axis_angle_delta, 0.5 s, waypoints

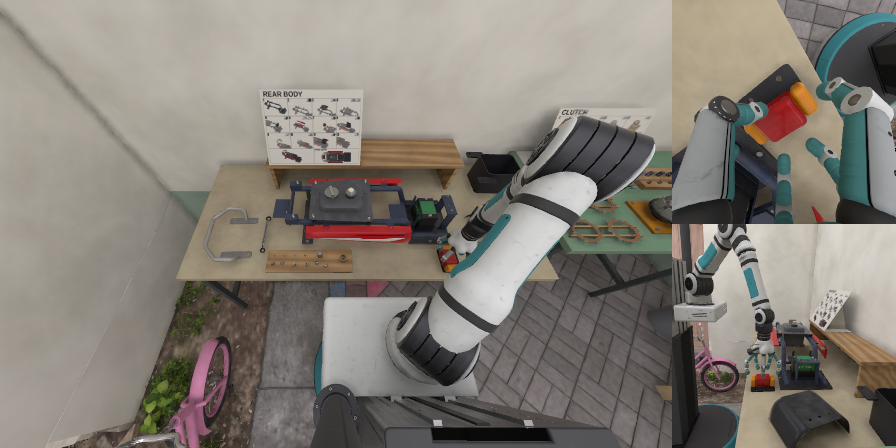R 408 -282 77, 0 0 -100, -2 100 0, 62, tips 0 -43 147, 66 -22 146, 22 30 147, -22 30 147, -66 -22 147. Base. Head 0 57. Camera 12 185 906, 54 0 -84, 0 -100 0

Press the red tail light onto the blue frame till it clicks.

position: 0.0 0.0 -4.2; rotation: 0.07 0.16 0.98 0.5; gripper: 6.2; thumb: 0.0 0.0 0.0; index: 0.0 0.0 0.0; middle: 0.0 0.0 0.0; ring: 0.0 0.0 0.0; little: 0.0 0.0 0.0
base: 0.0 0.0 0.0
